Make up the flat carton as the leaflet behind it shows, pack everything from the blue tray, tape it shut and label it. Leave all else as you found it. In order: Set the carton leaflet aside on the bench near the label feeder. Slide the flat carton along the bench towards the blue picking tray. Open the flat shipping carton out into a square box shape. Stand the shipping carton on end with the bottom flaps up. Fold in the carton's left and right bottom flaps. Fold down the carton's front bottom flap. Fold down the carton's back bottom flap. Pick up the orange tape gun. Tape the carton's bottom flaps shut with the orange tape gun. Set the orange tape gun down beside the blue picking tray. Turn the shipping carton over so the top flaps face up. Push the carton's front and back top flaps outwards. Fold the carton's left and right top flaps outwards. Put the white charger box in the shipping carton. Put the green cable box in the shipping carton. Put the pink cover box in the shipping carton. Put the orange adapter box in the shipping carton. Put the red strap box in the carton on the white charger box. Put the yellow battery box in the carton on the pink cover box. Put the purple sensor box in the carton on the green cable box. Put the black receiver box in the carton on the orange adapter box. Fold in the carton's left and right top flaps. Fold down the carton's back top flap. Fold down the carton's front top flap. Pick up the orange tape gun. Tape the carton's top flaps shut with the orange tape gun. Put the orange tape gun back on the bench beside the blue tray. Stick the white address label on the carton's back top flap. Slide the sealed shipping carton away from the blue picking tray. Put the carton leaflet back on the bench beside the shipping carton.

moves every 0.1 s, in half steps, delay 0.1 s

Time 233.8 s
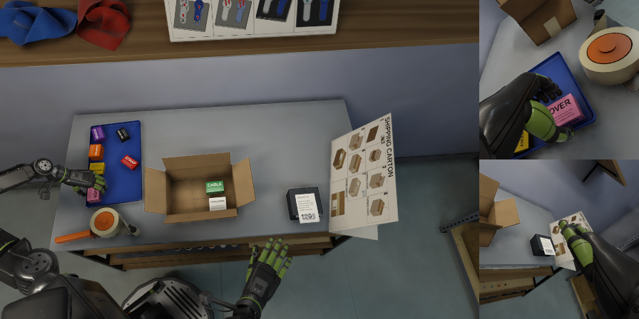C564 R518734278515595526547470583030t555604574i527644597m504654602r482645597l460622585e528722177 L356802361502599488401500485061t515491625i521415626m504415626r487414622l473412609e302710314

L502498498
hold
Lt500496500i500504500m500505500r500505500l500505500
hold
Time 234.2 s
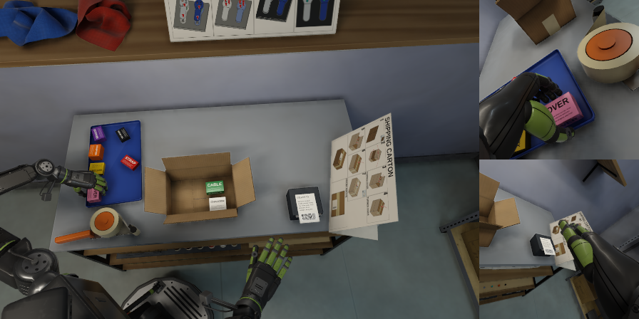C564 R518734278515595527547470583030t555604574i527644597m504654602r482645597l460622585e528722177 L356802361502599488401500485061t515492625i521415626m504415626r487414622l473412609e302710315

Li500504500m500505500r500505500l500504500
Lt500496500i500505500m500506500r500505500l500504500
Lt500496500i500505500m500506500r500505500l500504500
Lt500496500i500505500m500506500r500505500l500504500
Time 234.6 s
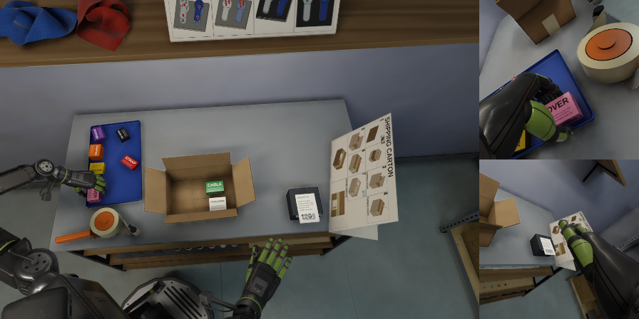C564 R518734278515595527547470583030t555604574i527644597m504654602r482645597l460622585e528722177 L356802361502599488401500485052t515489625i521421626m504422626r487421622l473419609e302710315

Lt500496500i500506500m500506500r500505500l500504500
Lt500495500i500506500m500506500r500505500l500504500
Lt500495500i500506500m500506500r500505500l500504500
Lt500499500i500506500m500501500r500505500l500504500
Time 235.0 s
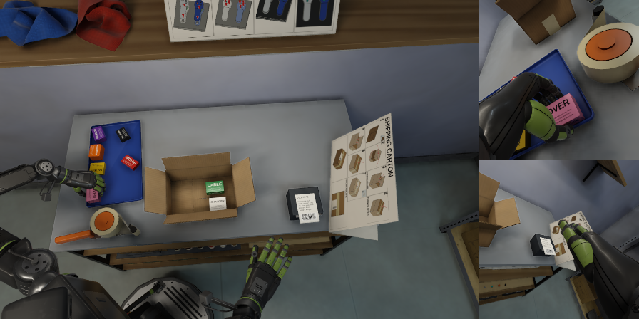C564 R518734278515595527547470583030t555604574i527644597m504654602r482645597l460622585e528722177 L356802361502599488401500485044t515488625i521428626m504429626r487427622l473424609e302710315

Li500507500r500506500l500504500
Lt500493499i500503499m500503499r500507500l500509500
Lt500486498i500504498m500505498
Lt501481497i499506498m500506498r500502499
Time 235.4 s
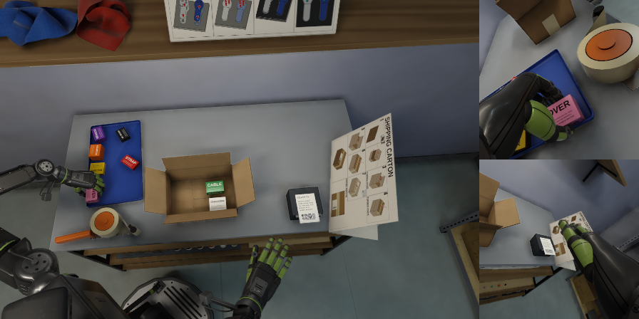C564 R518734278515595527547470583030t555604574i527644597m504654602r482645597l460622585e528722177 L356802361502599488401500485042t515489625i521431626m504431626r487433622l472431609e302710315

Lm500504499r500503499
Li500508499m500505499
Lt499484498r501503499
Li500509498
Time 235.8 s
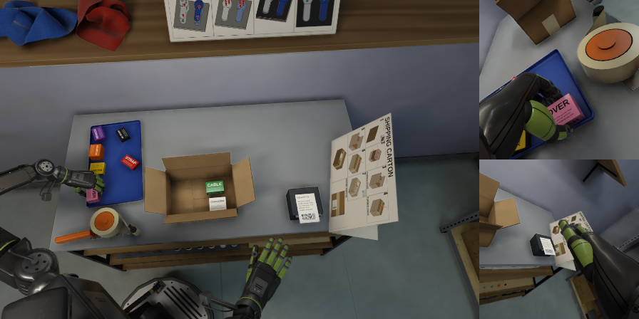C564 R518734278515595526547470583030t555604574i527644597m504654602r482645597l460622585e528722177 L356802361502599488401500485040t516486624i521431626m504431625r487433622l472434609e302710315

hold
L500490498
L500456498
L506420497
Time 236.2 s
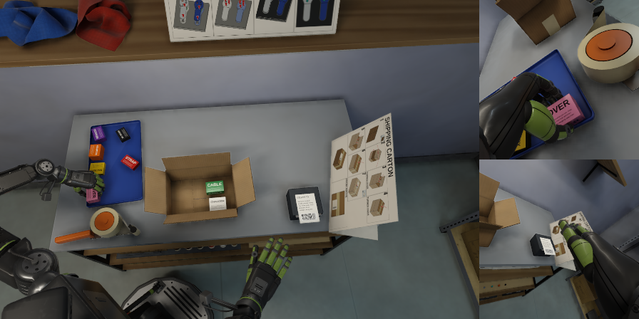C564 R518734278515595526547470583030t555604574i527644597m504654602r482645597l460622585e528722177 L356799361502599488401500485040t516487624i521431626m504432625r488433622l472434609e301709313

L529406494
L557408490
L579412489500502500500
L591416489
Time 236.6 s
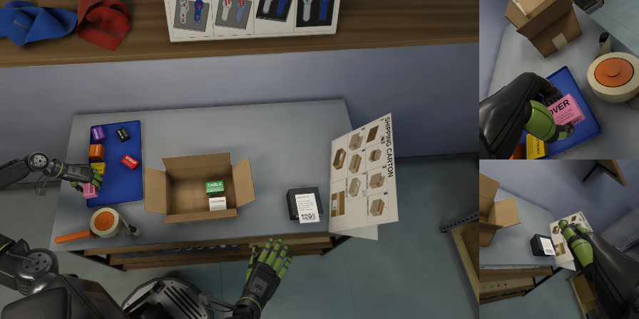C564 R518734278515595527547469583030t555604574i527644597m504654602r482645597l460622585e528722177 L364781360502599488401500485040t516487624i521431626m504432625r488433622l472434609e300704310

L597422488
L601428488498502500500
L605434485t498483498i500507498r500502500
L609440485
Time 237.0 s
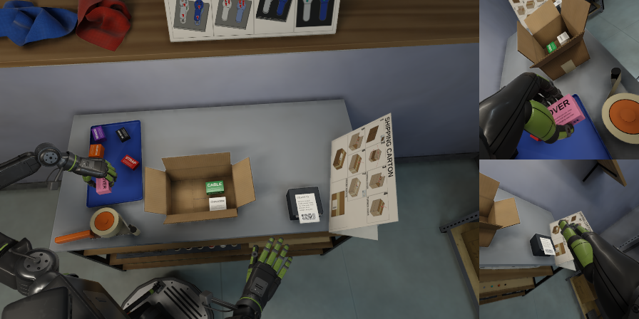C564 R518734278515595526547470583030t555604574i527644597m504654602r482645597l460622585e528722178 L386765358501599488401499487040t516487624i521431626m504432625r488433622l472434609e305707319

L613446486
L617454485500502498500
L619464485
L621474485e605556582
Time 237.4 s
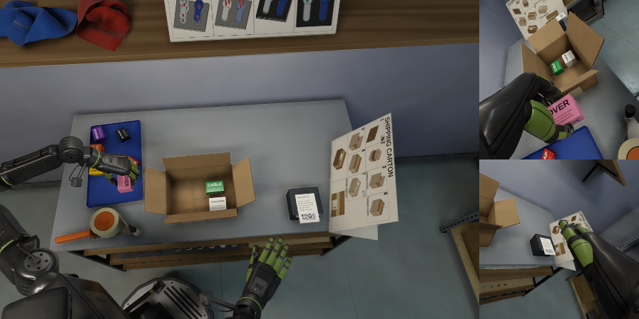C564 R518734278515595526547470583030t555604574i527644597m504654602r482645597l460622585e528722178 L411754355501599488401500488040t516487624i521431625m504432625r487433622l472434609e320721337

L621484483502502500500
L623494483
L621508481500502500500
L617520481
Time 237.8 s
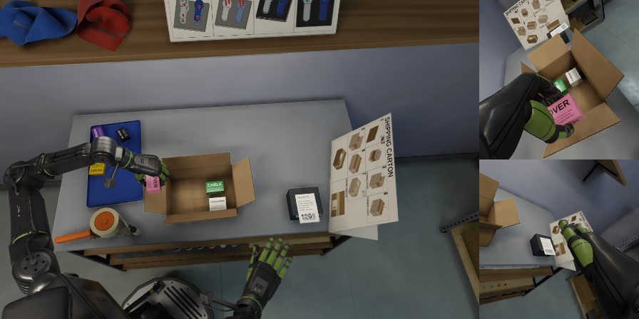C564 R518734278515595526547470583030t555604574i527644597m504654602r482645597l460622585e528722177 L438752352501599488401499489040t516487624i521431625m504432625r487433622l472434609e346730350

L603538483
L585556484502502498500
L548582485e534534497
L516606486e501540490
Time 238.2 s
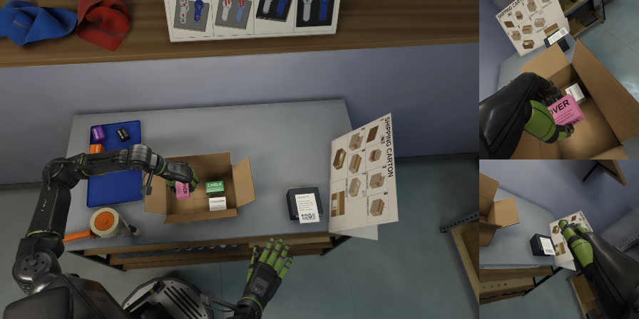C564 R519734278515595526547470583030t555604574i527644597m504654602r482645597l460622585e528722177 L459762349501599488400499491040t516487624i521431625m504432625r487433622l472434609e362736352

L496614488e486544486
L492612489
L493602495
L498590498
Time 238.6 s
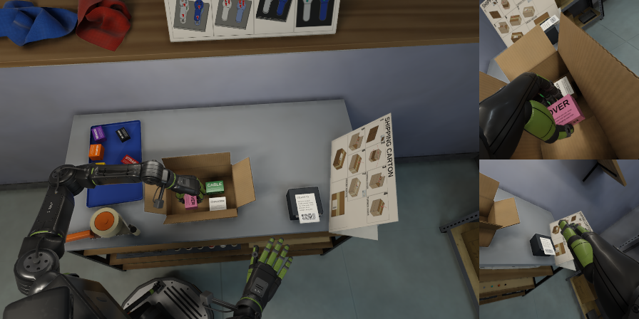C564 R518734278515595527547469583030t555604574i527644597m504654602r482645597l460622585e528722177 L460789346501599488400500491040t516487624i521431625m504432625r487433622l472434609e360746349

L498572498t497484498r500503499l501501500
L498552498
L498526500
L498506498
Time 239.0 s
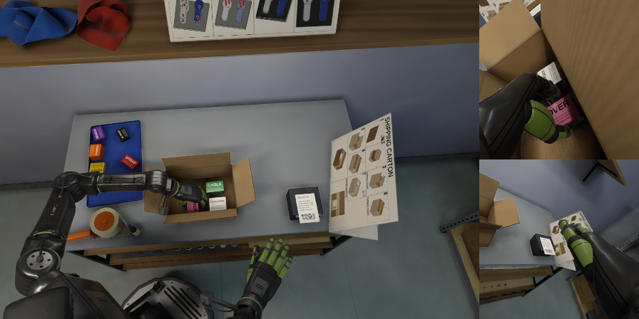C564 R519734278515595527547470583030t555604574i527644597m504654602r482645597l460622585e528722177 L460802346501599488400500491040t515487624i521431625m504432625r487433622l473434610e360751347

hold
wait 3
L496496501
hold
L496498501t499483498i500506499l500501499
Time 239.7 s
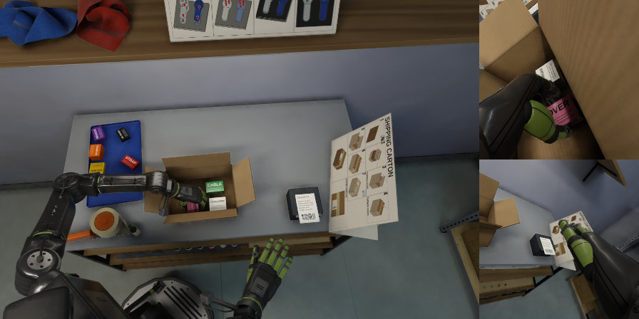C564 R519734278515595527547470583030t555604574i527644597m504654602r482645597l460622585e528722177 L459802346501599488400500491040t515487624i521431625m504432625r487433622l473434610e359751347

hold
L498498498
hold
Lt499492499i500503499m500502499r500502499l500501500
